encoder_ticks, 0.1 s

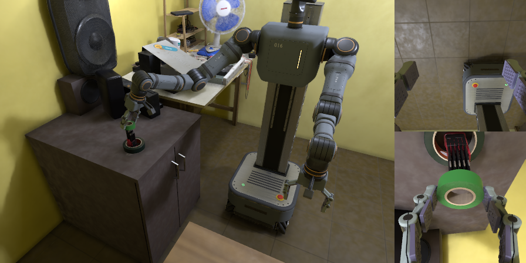R joints 40 36 68 8 -99 -107, 575 -565 823, 11 -39 -92, 99 -1 12, 60. L joints 50 0 54 0 -104 0, 641 215 760, 0 0 -100, 0 -100 0, 106. Torso joints 585. Camera 1325 172 1446, -74 -38 -56, -46 89 -1
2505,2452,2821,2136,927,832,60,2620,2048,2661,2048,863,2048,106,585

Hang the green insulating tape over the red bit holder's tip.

2499,2454,2824,2143,934,837,50,2620,2048,2661,2047,864,2048,106,585
